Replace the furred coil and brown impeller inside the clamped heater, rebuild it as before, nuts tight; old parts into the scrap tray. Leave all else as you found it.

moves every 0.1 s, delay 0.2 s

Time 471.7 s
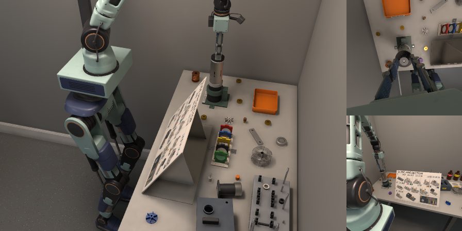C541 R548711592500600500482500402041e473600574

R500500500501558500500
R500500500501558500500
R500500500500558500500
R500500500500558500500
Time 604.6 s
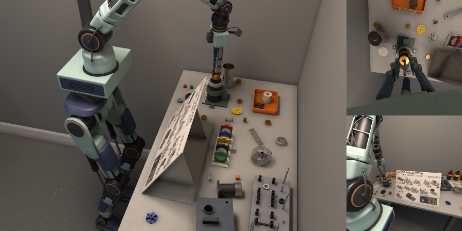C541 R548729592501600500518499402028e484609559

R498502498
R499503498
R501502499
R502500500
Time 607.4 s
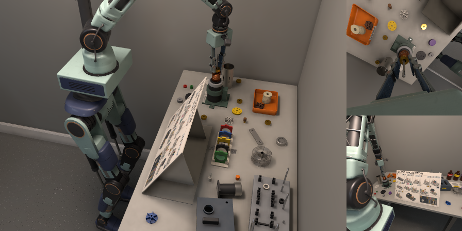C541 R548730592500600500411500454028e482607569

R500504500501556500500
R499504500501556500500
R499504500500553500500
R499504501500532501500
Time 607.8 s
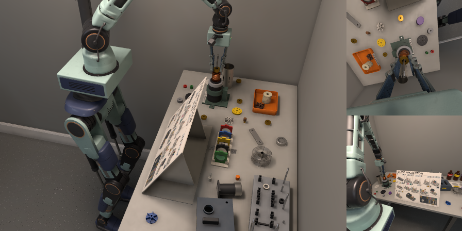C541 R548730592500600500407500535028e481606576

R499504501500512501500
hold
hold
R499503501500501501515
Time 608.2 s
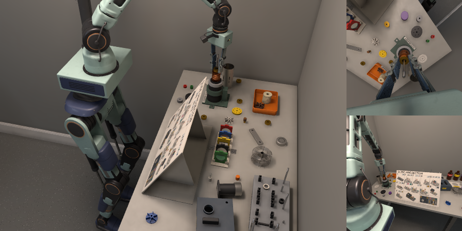C541 R548730592501600500427500568028e480606581

R499502501500497501500
R499501500500476500500
R500499499500454500500e502500483
R500499499500444500500
R501500500500443500500
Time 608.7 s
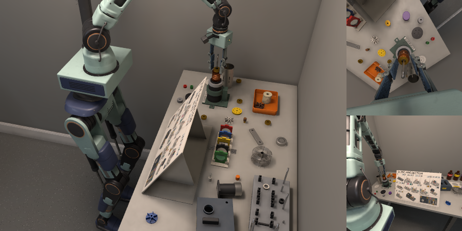C541 R548730593500600500418500557043e480606580

R500500501500442500500
R500500500500442500500
R500500500500442500500
R500500500500443500500
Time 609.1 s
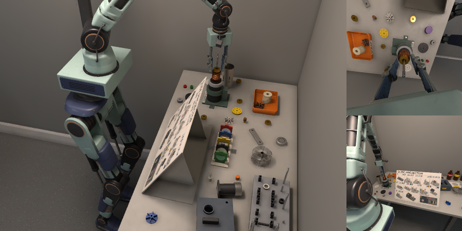C541 R548730592500600500407500463043e482607571

R500500500500442499500e504504480
R500500500500443500500
R500500500500442500500
R500500500500443500500
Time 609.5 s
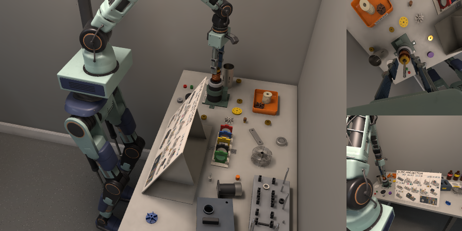C541 R548730592500600500458500409043e483608565

R499500500500443500500
R500499500500444499500
R500500500500443499500e505509479
R500500500500442500500
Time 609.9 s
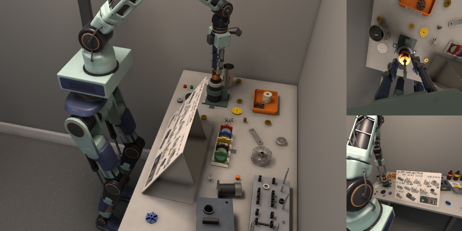C541 R548730592500600500543500410043e485611557

R500500500500442500500
R500500500500443499500
R500500500500443499500
R500500500500442500500
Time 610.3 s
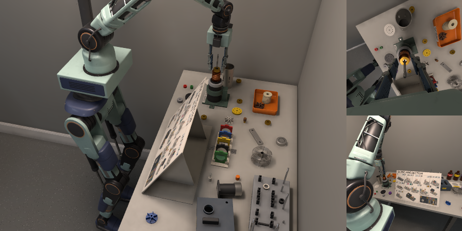C541 R548730592500600500597500476043e487615548

R500500500499442500500e506516482
R500500500499443499500
R500500500500442499500
R500500500500442500500
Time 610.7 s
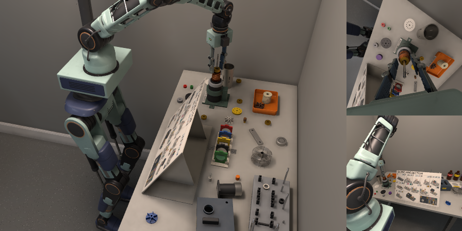C541 R548730592500600500581500559043e489620541

R500501500500443500500e506518484
R500500500500446499500
R500500500500466499500
R500500500500489500500
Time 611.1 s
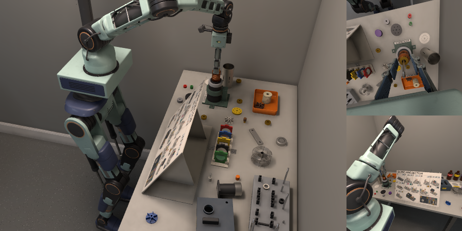C541 R548730592500600500507500600043e492627534

hold
hold
R499500500500501500460
R500500500500500500460
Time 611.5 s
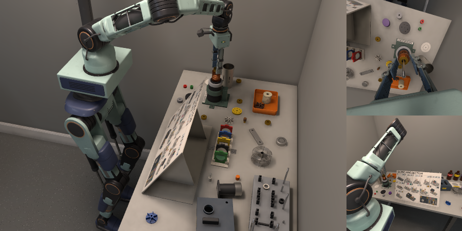C541 R548730592500600500476500597043e492630532

R500500500500500500460
hold
hold
hold
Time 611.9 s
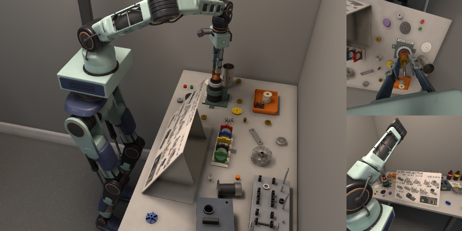C541 R548730592500600500476500597029e492630532

R500500502500504500500
R500500502500524500500
R500500502501546500500e497489509
R500500502501556500500
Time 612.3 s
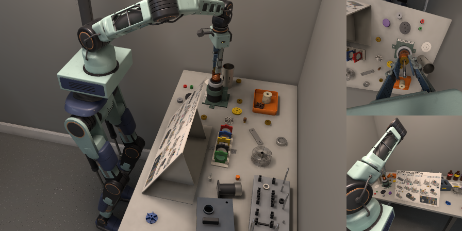C541 R548730592500600500479500598028e492629532

R500500502501557501500
R500500502501557501500
R500501502500558500500
R500501502500558500500e495487516
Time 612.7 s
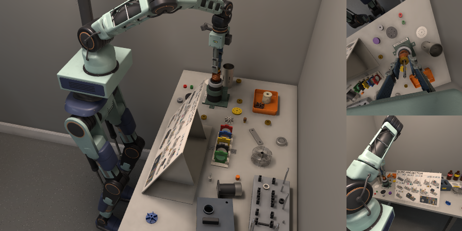C541 R548730592500600500553500585028e490623538

R499501501501558501500
R499501501501557501500
R499501501500557501500
R499501501500557501500
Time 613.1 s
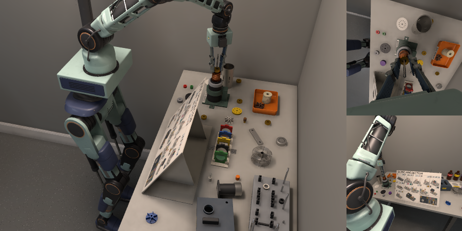C541 R548730592500600500599500513028e488617545

R499501501500559501500
R499501501500557501500e497493517
R499501501501557501500
R499501501501558501500
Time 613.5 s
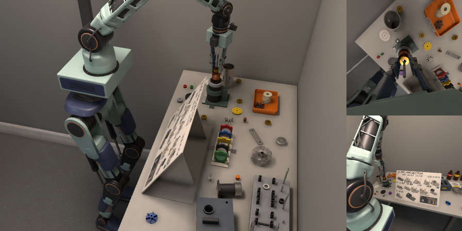C541 R548730592501600500573499432028e486612554

R498501501501559501500
R498501501501557501500
R498501502501557501500
R498501502500557501500
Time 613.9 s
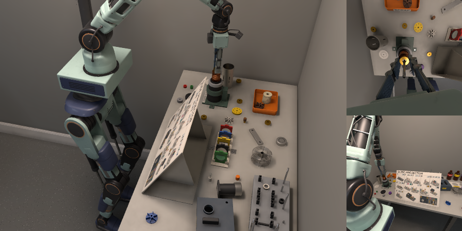C541 R548730592500600500483500401028e483608564

R498501502500558500500e498497515
R499501502501557500500
R499501502501557501500
R499501502501558500500
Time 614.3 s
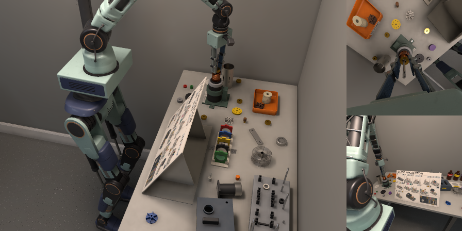C541 R548730592500600499419500441028e482607569

R499501502500558500500
R499501502500557501500
R499501502500554500500
R499501501500534500500
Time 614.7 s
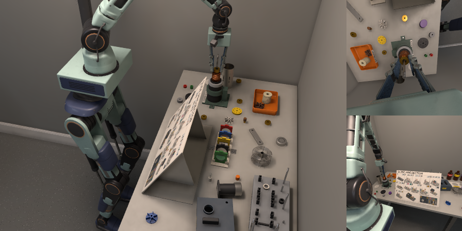C541 R548730592500600500403500523028e481606576

hold
hold
hold
R500501501500500500515
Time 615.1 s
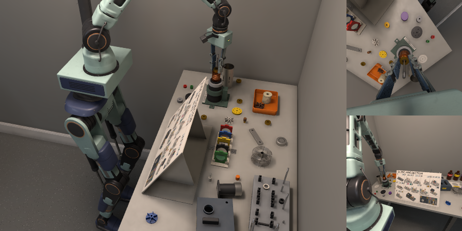C541 R548730592500600500427501569028e480606581

hold
R500502501
R500501500
hold
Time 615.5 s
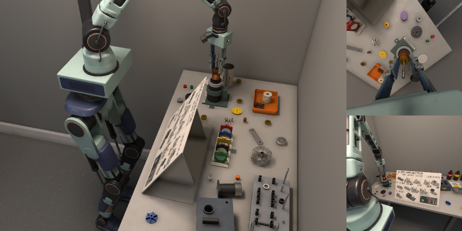C541 R548730592500600500428501569041e480606581

hold
R500500500500487500500
R500500500500464500500
R500500500500448500500e504501481
R500500500500442500500
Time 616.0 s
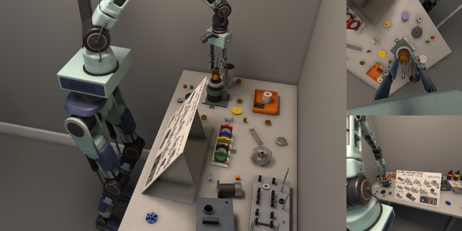C541 R548730592500600500422501563043e480606581

R500500500500441500500
R500500500500442500500
R500500500500442500500
R500500500500442500500
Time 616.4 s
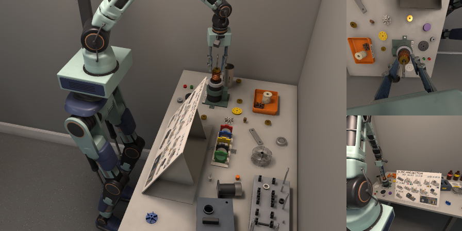C541 R548730592500600500401500485043e482607573

R500500500500443500500
R500500500500443500500
R500500500500443500500e504506481
R500499500500443499500
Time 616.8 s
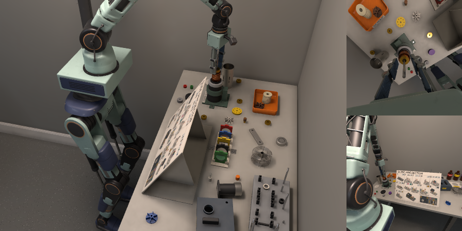C541 R548730592500600500449500414043e483608566

R500500500500442499500
R500500500499443500500
R500500500499443500500e506509480
R500500500500443500500
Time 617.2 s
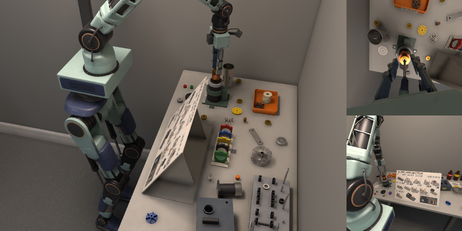C541 R548730592500600500544500410043e485611556

R500500500500443500500
R500500500500442499500
R500500500500443499500
R500500500500443500500e505515480
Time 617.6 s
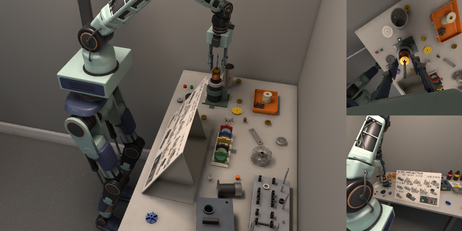C541 R548730592500600500594500466043e487614550

R500501500500442500500
R500501500500442500500
R500500500500442499500
R500500500500443499500
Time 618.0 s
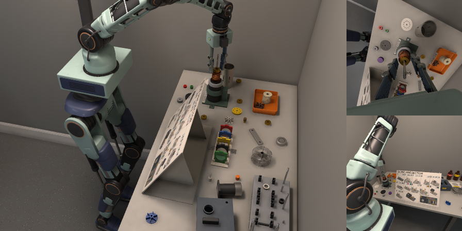C541 R548730592500600500587500550043e489620541

R499500500499442499500e506517484
R500500500500442499500
R500500500500456500500
R500500500500479500500
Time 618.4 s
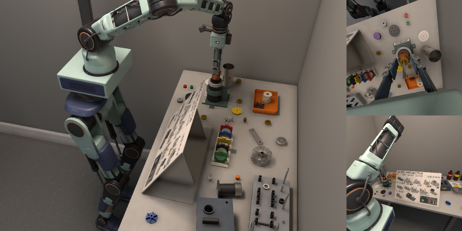C541 R548730592500600500517500599043e491627534

R500500501500495500500
hold
hold
R500500500500501500460
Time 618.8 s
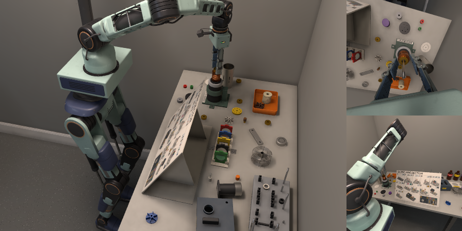C541 R548730592500600500476500597043e492630532

R500500500500500500460
R500500500500500500460
R500500500500500500464
hold
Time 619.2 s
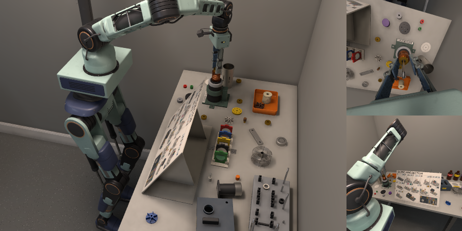C541 R548730592500600500476500597031e492630532

hold
R500500502501513500500
R499500502501537500500
R500500502500553501500e496486512
